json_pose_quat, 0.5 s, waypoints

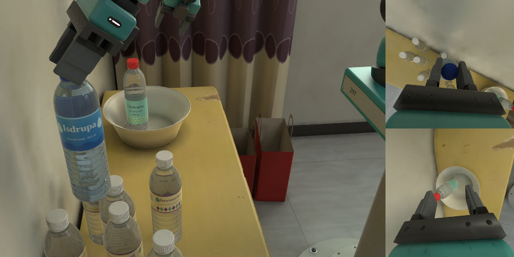R 641 -356 313, 37 -30 -88, -93 -6 -37, 62. L 816 244 473, 62 19 -76, 29 -96 0, 32. Camera 713 745 699, -10 -82 -56, -99 12 0
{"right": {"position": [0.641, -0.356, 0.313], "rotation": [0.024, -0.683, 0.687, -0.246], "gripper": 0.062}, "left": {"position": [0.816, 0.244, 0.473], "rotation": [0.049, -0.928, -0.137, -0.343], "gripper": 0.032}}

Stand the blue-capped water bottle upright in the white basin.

{"right": {"position": [0.552, -0.359, 0.342], "rotation": [0.144, -0.688, 0.650, -0.288]}, "left": {"position": [0.783, 0.118, 0.475], "rotation": [0.018, -0.937, -0.056, -0.345], "gripper": 0.000}}
